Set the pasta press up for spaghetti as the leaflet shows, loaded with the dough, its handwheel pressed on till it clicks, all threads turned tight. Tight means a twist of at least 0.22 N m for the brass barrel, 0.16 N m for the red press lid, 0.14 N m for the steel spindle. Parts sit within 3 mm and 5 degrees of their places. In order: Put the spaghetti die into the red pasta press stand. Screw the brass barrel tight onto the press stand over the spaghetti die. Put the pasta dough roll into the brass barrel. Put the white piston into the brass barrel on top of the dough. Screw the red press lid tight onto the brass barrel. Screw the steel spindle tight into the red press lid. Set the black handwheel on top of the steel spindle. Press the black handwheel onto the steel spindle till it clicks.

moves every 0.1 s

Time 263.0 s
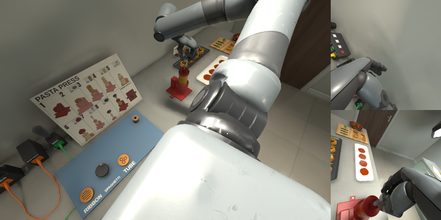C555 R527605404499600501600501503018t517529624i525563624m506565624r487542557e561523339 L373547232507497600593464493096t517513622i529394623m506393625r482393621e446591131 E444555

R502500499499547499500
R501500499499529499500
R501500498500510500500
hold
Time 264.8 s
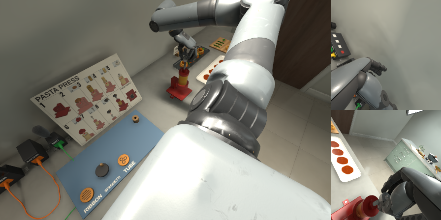C555 R528605404500600500596500473022t517527624i525564624m506566624r487542557e558532344 L373547232507497600593464493096t517513622i529394623m506393625r482393621e446591131 E444555

R500500500501472500500t500498500i500502500m500502500
R500499500501456499500t500497500i500503500m500503500
R500499499501449499500t499494499i501506500m500505500r500499504
R499499498501448500500t499496500r500499505
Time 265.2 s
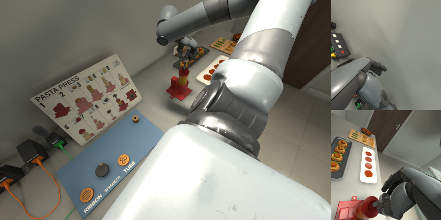C555 R528605404500600501596500527029t517523624i525568624m506569624r487541558e561520337 L373547232507497600593464493096t517513622i529394623m506393625r482393621e446591131 E444555

R499499499500448500500i500504500r500498506
R499499499500447500500r500499505
R500499499501447501500r500500504
R500499500501448501500
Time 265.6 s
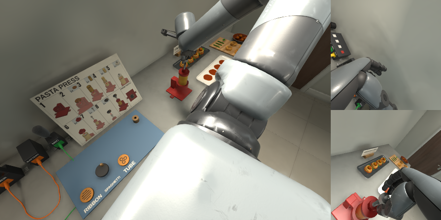C555 R527605404500600500540500592034t517521624i526572624m506572624r487540566e561503324 L373547232507497600593464493096t517513622i529394623m506393625r482393621e446591131 E444555

R499499499501448500500
R499499499501447500500r500500501
R501500499500447501500
R502500499500448501500
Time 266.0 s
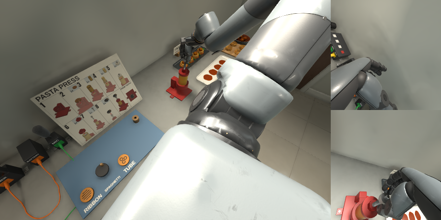C555 R527605404500600500462500593034t517521624i526572624m506572624r487540567e565500318 L373547232507497600593464493096t517513622i529394623m506393625r482393621e446591132 E444555

R501500499500448500500
R501500499500448500500
R501500499500448500500
R501500500500448500500
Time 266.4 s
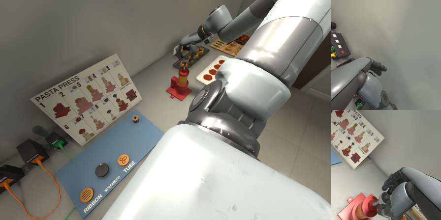C555 R527605403500600500408500539034t517521624i526572624m506572624r487540567e566507324 L373547232507497600593464493096t517513622i529394623m506393625r482393621e446591132 E444555

R501500501500447500500
R502500500500447500500
R502500500500448500500
R501500500500448500500
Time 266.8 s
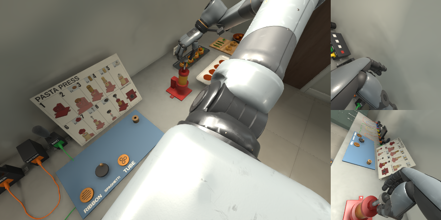C555 R528605403500600501408500462034t517521624i526572624m506572624r487540567e564521336 L373547232507497600593464493096t517513622i529394623m506393625r482393621e445591131 E444555

R501500500500448500500
R501500501500448499500
R501501501500448499500
R500500501500452499500
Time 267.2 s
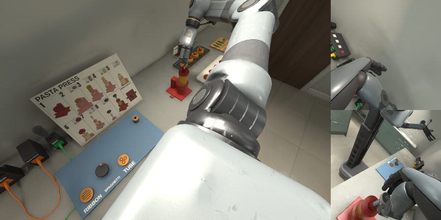C555 R528605403499600501461500408034t516521624i526572624m506572624r487540567e557539346 L373547232507497600593464493096t517513622i529394624m506393625r482393621e446591131 E444555

R499499501499470499500
R500499500499489499500
hold
hold
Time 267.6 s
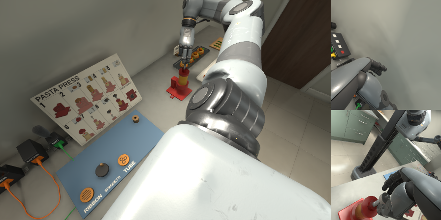C555 R528605403500600500479500402034t516521624i526572624m506572624r487540567e553542349 L373547232507497600593464493096t517513622i529394623m506393625r482393621e446591132 E444555

hold
hold
Rt500507500i500496500m500495500
hold
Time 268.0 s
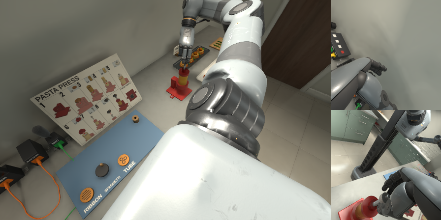C555 R528605403500600500479500402028t516524624i526570624m506569625r487540567e553542349 L373547232507497600593464493096t517513622i529394623m506393625r482393621e446591131 E444555

Rt500506500i500496500m500495500
Rt500505500i500496500m500495500
Rt500500499i500496500m500495500
Ri500496500m500500499
Ri500496500m500501499
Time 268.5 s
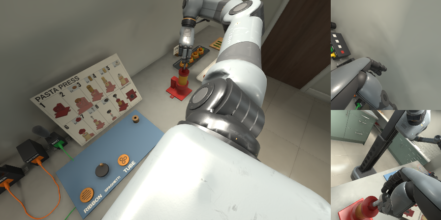C555 R528605403500600500479500402022t516526624i525564625m506566624r487540567e553542349 L373547232507497600593464493096t517513622i529394623m506393625r482393621e446591132 E444555

Ri500495500m500501500
Rt501503500i500499500m500499500
Rt501507499i500498499m500497499r500500498
Rt501508499m500496499r500500497
Ri500497499r500500497
R500499500500504500500t501508498i500496499m500496499r500500497
